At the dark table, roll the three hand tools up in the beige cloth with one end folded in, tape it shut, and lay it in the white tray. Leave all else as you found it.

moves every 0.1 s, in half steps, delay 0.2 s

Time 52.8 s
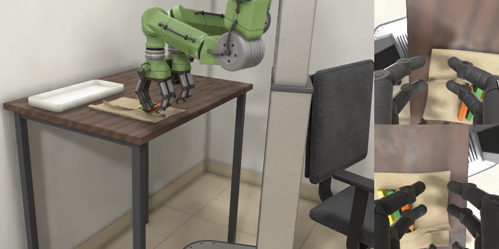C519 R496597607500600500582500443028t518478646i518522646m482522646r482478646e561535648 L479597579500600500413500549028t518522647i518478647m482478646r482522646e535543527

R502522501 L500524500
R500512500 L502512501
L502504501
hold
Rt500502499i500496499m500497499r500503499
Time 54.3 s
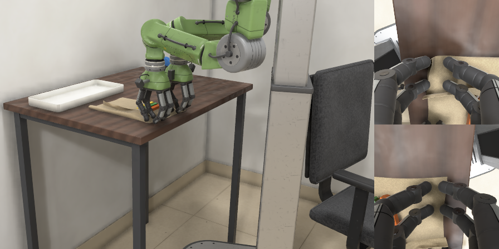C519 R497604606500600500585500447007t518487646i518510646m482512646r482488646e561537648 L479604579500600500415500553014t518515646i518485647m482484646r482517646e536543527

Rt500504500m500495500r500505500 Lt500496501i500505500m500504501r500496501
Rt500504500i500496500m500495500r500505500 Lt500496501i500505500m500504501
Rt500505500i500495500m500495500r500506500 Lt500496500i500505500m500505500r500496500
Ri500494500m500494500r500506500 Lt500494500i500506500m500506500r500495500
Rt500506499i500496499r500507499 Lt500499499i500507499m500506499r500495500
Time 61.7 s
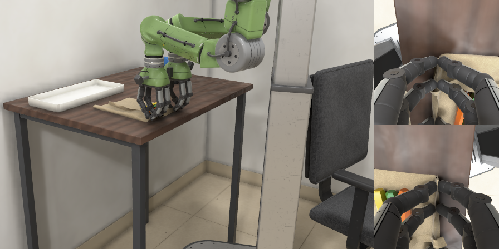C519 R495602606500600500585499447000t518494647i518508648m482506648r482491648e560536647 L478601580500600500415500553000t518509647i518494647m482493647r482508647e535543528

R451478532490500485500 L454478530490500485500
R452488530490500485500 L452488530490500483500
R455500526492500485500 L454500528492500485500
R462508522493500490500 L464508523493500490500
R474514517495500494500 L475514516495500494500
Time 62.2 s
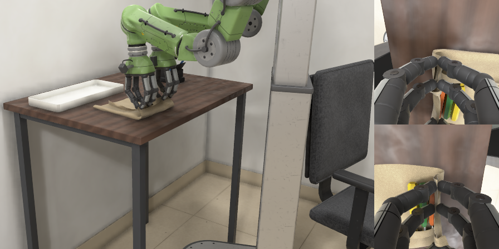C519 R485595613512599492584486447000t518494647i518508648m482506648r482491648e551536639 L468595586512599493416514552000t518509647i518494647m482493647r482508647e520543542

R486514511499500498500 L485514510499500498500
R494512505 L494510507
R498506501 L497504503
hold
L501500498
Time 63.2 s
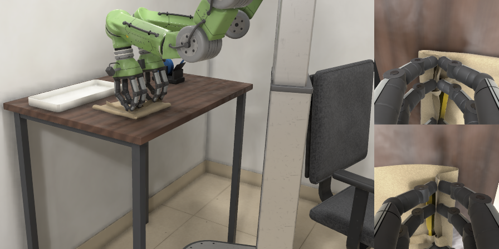C519 R478599617518598489583479448000t518495647i518509648m482506648r482491648e543537636 L462599590517598489417520552000t518509647i518494647m482493647r482508647e511542549

hold
hold
hold
hold
hold
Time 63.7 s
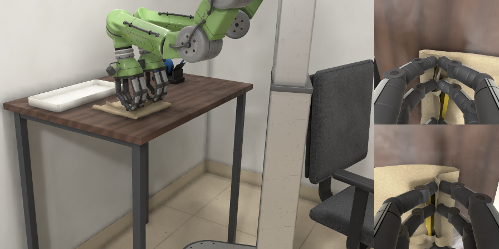C519 R478599617518598489583479448000t518495646i518509648m482506648r482491648e543537636 L462598590517598489417520552000t518509647i518494647m482493647r482508647e511542549

hold
R502500499t501518491
hold
hold
hold
hold
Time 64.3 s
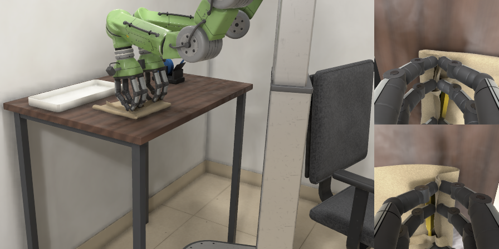C519 R478599617518598489583479448000t518496646i518509648m482506648r482491648e543537636 L462598590517598489417520552000t518509647i518494647m482493647r482508647e511542549

Rt501517491i500472484m500473484r500527485 Lt500483491i500526485m500525485r500475486
Rt501507495i500483490m500485490r500515491 Lt500492494i500514491m500514491r500486492
Rt501491499i500502497m500504497r500498497 Lt500505499i500496498m500496498r500503498
Rt501483500i500512498m500515498r500488499 Lt500512500i500485499m500485499r500513500
Rt501482501i500515499m500517500r500485500 Lt500513501i500482501m500484501r500515501
Ri500513501m500514501 Li500486501m500487501
Rt500497501i500505501m500506501r500495501 Lt500503500i500494500m500495500r500505500
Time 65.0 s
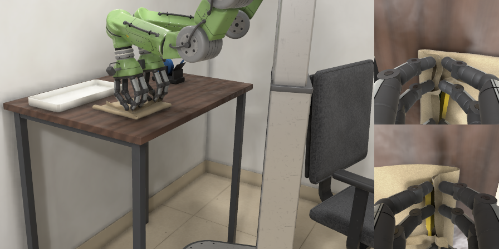C519 R478599617518598489583479448014t519484646i518514646m482513645r482486645e543537636 L462598590517598489417520552013t518516646i518487646m482486646r482514646e511542549

Rm500501500 Li500499500m500499500r500501500
R500500500501500502500
R497500503505500506500m500499500 L498500501503500505500
R494500505507500512500 L493500504507502512500
R487500509513500520500 L487502509513502520500
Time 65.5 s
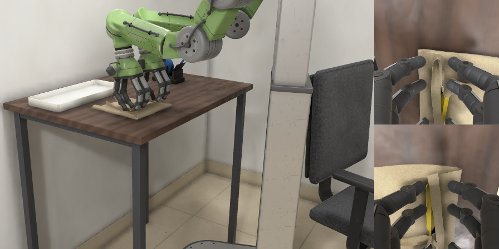C519 R477599617517598490583480448028t519478647i518522647m482523646r482478647e543537636 L462598590517598489417520552028t518522647i518478646m482478647r482522647e511542549

R480500513514500523500 L482502511514500523500
R475500516511500518500 L475500516511500518500
R470500518507500510500 L469498520507500510500
R464500523 L464498525505500506500
R463500529501500502500 L459498528
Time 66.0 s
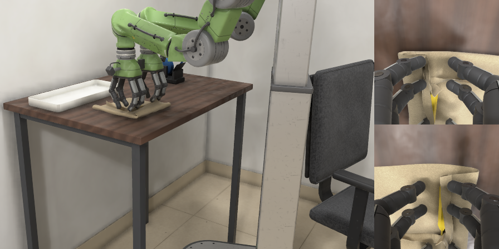C519 R472599620502600499585498447028t519478647i518522647m482522646r482478647e546539637 L456599594502600499416502554028t518522646i518478647m482478647r482522647e515544546

R457496533 L453498532
R454496537 L450496537
R453496540 L447494539
R453498539 L447498539
R459506534 L453506534
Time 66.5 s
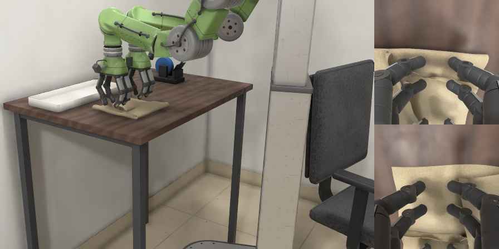C519 R460599629500600500585500447028t519478647i518522647m482522646r482478647e538539636 L444599602501600500416501554028t518522646i518478647m482478647r482522647e505542553

R467516526 L463516527
R478524517 L477522516
R490522507 L490524507
R498516501 L498518501
R502510501 L502508499
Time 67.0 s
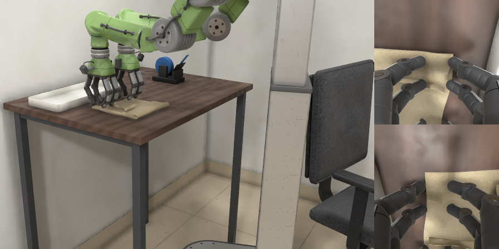C519 R451603636501600500585499447028t519478647i518522647m482522646r482478647e528540636 L433603610501600500416501554028t518522646i518478647m482478647r482522647e494538562

hold
hold
Rt500500499
hold
Rt500505500i500496500m500497500r500504500 Lt500496500i500504500m500504500r500496500
Rt500504500i500495500m500496500r500505500 L501502498t500495500i500505500m500505500r500495500
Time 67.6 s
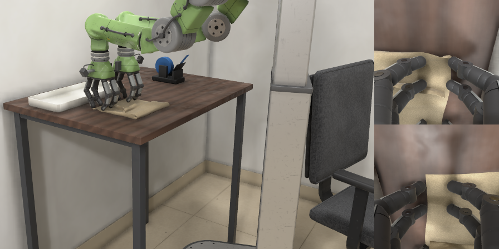C519 R451604637500600500585500447028t519478647i518522647m482522646r482478647e528540636 L433604610500600500416500554028t518522646i518478646m482478646r482522647e494538562

Rt500504500i500495500m500496500r500505500 Lr500495500
Rt500505500i500495500m500496500r500505500 Lt500495500i500505500m500505500r500495500
Ri500495500m500496500r500505500 Lt500495500i500504500m500505500r500495500
Rt500505500i500495500m500496500r500505500 Li500504500r500495500
Rt500505500i500495500m500496500r500505500 Lt500495500i500504500m500505500r500495500
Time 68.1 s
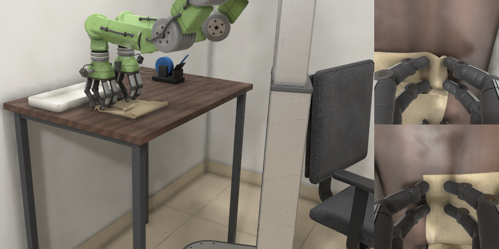C519 R451604637500600500585500447016t519485647i518517646m482517646r482483647e528540636 L433604610500600500416500554016t518516646i518483646m482484646r482516647e494538562

Rt500505500i500496500m500496500r500505500 Lt500495500i500504500m500504500r500495500
Rt500505500i500496500m500496500r500505500 Li500504500m500504500r500495500
Rt500505500i500496500m500496500r500505500 Lt500495500i500504500m500505500r500495500
Rt500505500i500496500m500496500r500505500 Lt500495500i500504500r500495500
Rt500505500i500496500m500496500r500505500 Lt500495500i500504500m500505500r500495500
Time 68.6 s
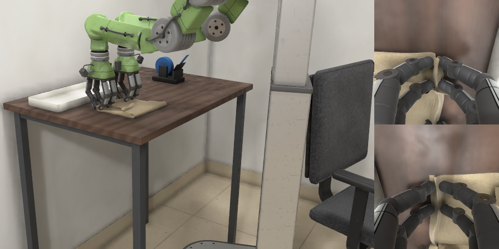C519 R451604637500600500585500447002t519492647i518510646m482512646r482490647e528540636 L433604610500600500416500554004t518509646i518489646m482490646r482510647e494538562

Rt500506500i500495500m500496500r500505500 L502502499t500495500i500505500m500505500r500494500
Ri500494499m500495500r500506499 Lt500494500i500506500m500506500
Rt500502499i500498499m500494500r500507499 Lt500498499i500502499m500504499r500497499
Rm500493499 Lt500491496i500512495m500512495r500488495
Rt500506497i500493497m500495497r500506497 Lt500484492i500522490m500521489r500478489
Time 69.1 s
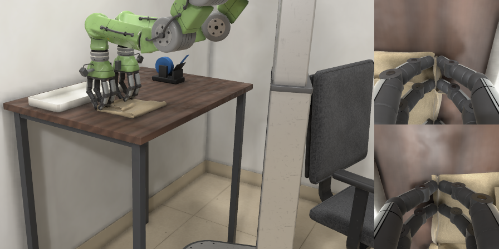C519 R451604637500600500585500447000t519495648i518510648m482509648r482493648e528540636 L433604610500600500416500554001t518506649i518489648m482492648r482508648e494538562

Rt500513494i500484493m500485492r500516491 Lt500478488i500530484m500529483r500470483
Rt500519491i500475488m500477487r500524486
Rt500521489i500472485m500473485r500528484
R503502497 L503502497m500529484
R506498495 L507498496
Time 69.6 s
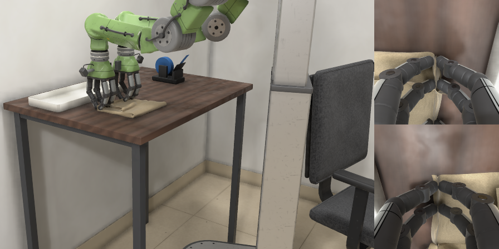C519 R451604637500600500585500447000t518496648i518510647m482509647r482494648e528540636 L433604610500600500416500554000t518505648i518489648m482492648r482507648e494538562

R510490495 L510490493
R513476491 L515476490
R518464489 L523464486
R526456483 L533456480499500502500
R536454477501500502500 L538452476501500502500
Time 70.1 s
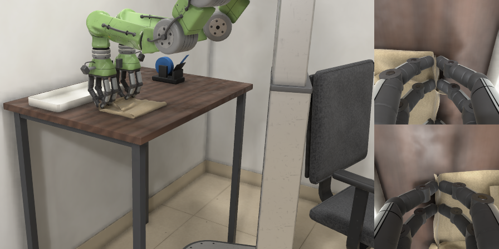C519 R452601636500600500585500447000t518496648i518510647m482509647r482494648e529540636 L435601608500600500416500554000t518505648i518489648m482492648r482507648e495539561

R546450472503500503500 L546450472503500503500
R553452468503500503500 L552452465503500505500
R557458462503500505500 L557460462502500507500
R562468460504500507500 L562468460504500507500
R566482459506500508500e564498517 L566482459506500508500
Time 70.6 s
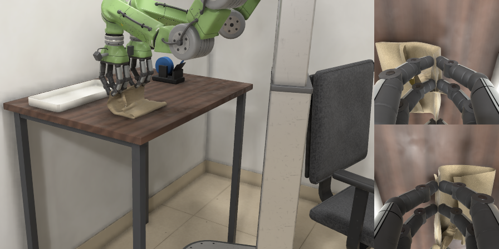C519 R463589629497600502584504447000t518496648i518510647m482509647r482494648e539537636 L446588601496600502416495554000t518505648i518489648m482492648r482507648e506541553

R567496457506500508500 L567496457506500508500
R564510458505500510500 L566512459506500508500
R561524462505500510500 L562524460505500510500
R558536467505500510500 L556536464505500510500
R548542470505500510500 L548542470505500510500
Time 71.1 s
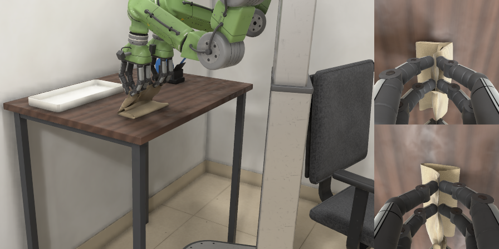C519 R480587618488599508584515447000t518496648i518510647m482509647r482494648e556536641 L463587591488599508416485553000t518505648i518489648m482492648r482507648e524544538

R538546476506500508500 L538544476506500508500
R530544482505500506500 L530544482506500508500
R523538486 L521540485
R515532490499500502500 L515532490
R509522492 L510522493
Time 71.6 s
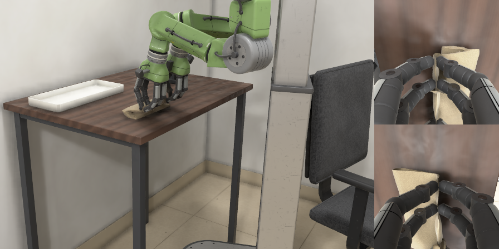C519 R490598612480597513582524448000t518496648i518510647m482509647r482494648e562536652 L474597584480597513418476552000t518505648i518489648m482492648r482508648e539543523

R507512496 L507512496
R502504499 L502506499
hold
R500500500
hold
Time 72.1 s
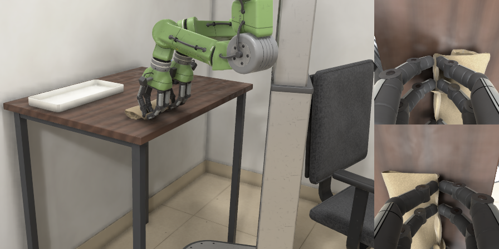C519 R492602611480597513582524448000t518496648i518510647m482509647r482494648e562536653 L475602583480597513418476552000t518505648i518489648m482492648r482508648e542542520

hold
hold
hold
hold
Rt500519490i500473486m500475487r500526485 L498500499t500480489i500528485m500527485r500472484
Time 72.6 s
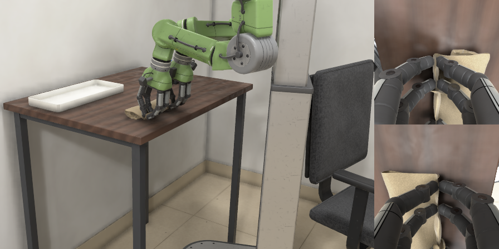C519 R492602611480597513582524448000t518496648i518510647m482509647r482494648e562536654 L475602583480597513418476552000t518505648i518489648m482492648r482508648e542542520

Rt500508494i500484492m500486492r500514491 Lt500491493i500517491m500515491r500484490
Rt500491498i500502498m500504498r500495498 L500500500t500508498i500499497m500496497r500504497
Rt500482499i500512499m500514500r500484499 Lt500517499i500488499m500485499r500515498
Rt500482500i500516500m500516501r500482500 Lt500518500i500485500m500483500r500517500
Ri500513501 Lt500512500m500486501r500514501
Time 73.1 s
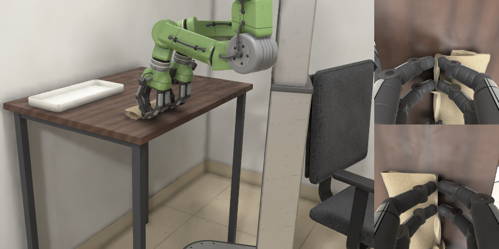C519 R492602611480597513582524448001t518491646i518509645m482509645r482493646e562536654 L475602583480597513418476552002t518509646i518490645m482491645r482508646e542542520

Rt500496500i500505500m500505500r500494500 Lt500504500i500495500m500495500r500506500
Ri500501500 Li500499500m500499500r500501500
R502500499499500498500t500501500 L500500500499500498500t500499500i500502500m500502500r500497500
R503502497496500493500 L502500499496500493500t500495499i500508498m500508498r500492498
R507502496490500485500 L507502496490500485500t500491497i500513496m500513496r500486496
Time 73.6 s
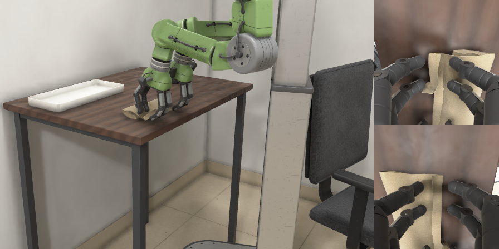C519 R492602611480597513582524448031t518476646i518523646m482523646r482477646e562536654 L475602583480597513418476552031t518524646i518477646m482476646r482523646e542542520

R512504493483500474500 L513506491483500474500t500492498
R518506489480500469500 L518506489480500469500t500496499i500505499m500505499r500495499
R523504486484500475500 L523504486483500474500t500505502i500492503m500492503r500509503
R526500483490500483500 L528502483489500482500t500508503i500489504m500489504r500512504
R530498484 L528498481t500507502i500490503
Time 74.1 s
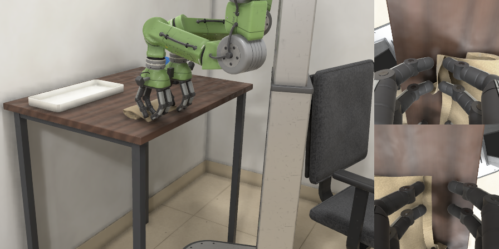C519 R496603608499600501584501446030t518477646i518523646m482523646r482477646e562537649 L479603580498600501416498554011t518515644i518488643m482488643r482511643e536544526

R528490489 L525490484m500495501
R522476504499500502500 L515476492502500501500
R513464518501500502500 L502464501503500503500r500501500
R504456528503500505500 L490456505503500505500
R499456531503500505500 L487456509501500504500
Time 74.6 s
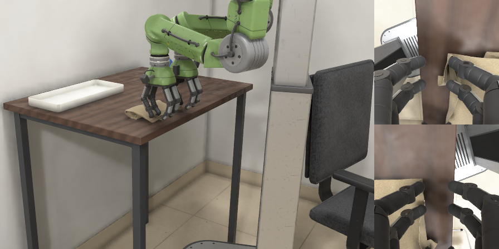C519 R503599607503600498584497446030t518477646i518523646m482523646r482477646e565534651 L484599577503600499416503554030t518523647i518477647m482477647r482522647e538543525

R499466527503500503500 L487464509501500502500
R499478516 L492476506501500502500
R500490506
R500496500
hold
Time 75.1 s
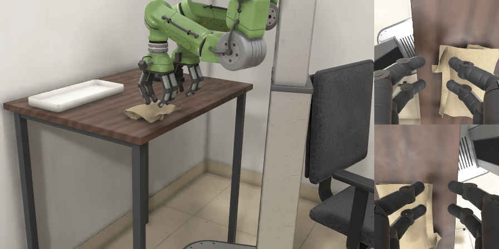C519 R502591613500600500584500446030t518477646i518523646m482523646r482477646e569531651 L481591579500600500416500554030t518523647i518477647m482477647r482523647e536542526

hold
hold
Lt500501500i500499500m500499500r500501500
Lt500510503i500490503m500490503r500510503
Lt500523504i500474504m500472504r500527504
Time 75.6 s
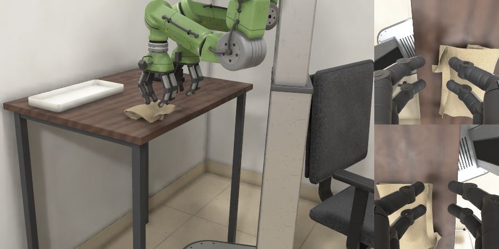C519 R502591613500600500584500446030t518477646i518523646m482523646r482477646e568531651 L482591579500600500416500554030t518523647i518477647m482477647r482523647e536542526

Lt500541501i500458501m500460501r500542501
Lt500540497i500459497m500461497r500541497
Lt500525497m500473496
Lt500511498
Lt500505499
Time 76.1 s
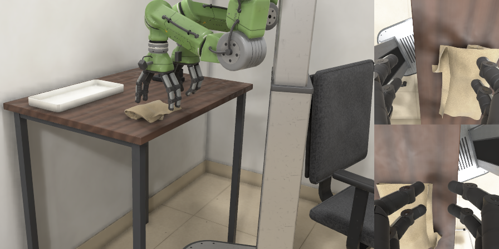C519 R502591613500600500584500446030t518477646i518523646m482523646r482477646e568531651 L482591579500600500416500554117t518567648i518434649m482435649r482566649e536542526

hold
Lt500502499
R500496500t500499500i500501500r500499500 Lt500495500i500503500m500504500r500497500
R500484500 Lt500494500i500505500m500505500r500496500
R500466500 Lr500496500
